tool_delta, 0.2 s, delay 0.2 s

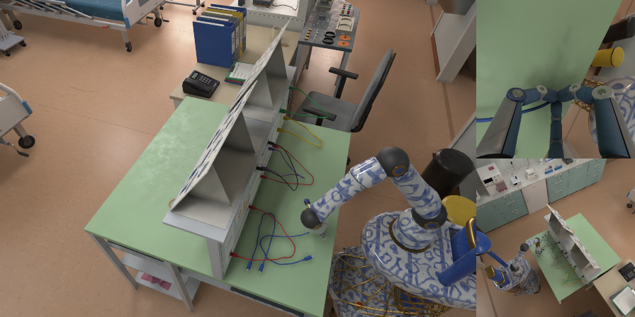R 348 1150 623, 36 86 35, 92 -26 -31, 4, tips 0 -4 133, 10 6 129, -12 8 132. Base. Camera 1185, 0 75 66, 100 0 0

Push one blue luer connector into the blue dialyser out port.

R533501522514509472496t500504496i499500499m506496496 B500500500
